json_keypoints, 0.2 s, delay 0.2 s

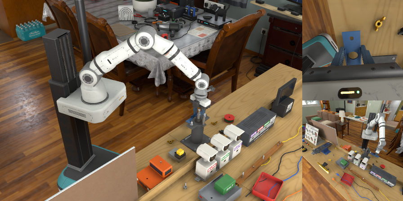R 657 154 54, -1 0 -100, 93 -37 -1, 42. Base. Camera 1039 -1200 1127, -37 73 -57, 90 44 -1
{"arm": {"points": [657.4, 153.8, 173.8, 627.9, 165.2, 53.9, 685.3, 142.5, 53.6]}, "base": [0.0, 0.0, 0.000]}

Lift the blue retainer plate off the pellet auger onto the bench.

{"arm": {"points": [656.3, 155.2, 133.0, 631.7, 164.9, 13.1, 679.9, 145.8, 12.9]}}
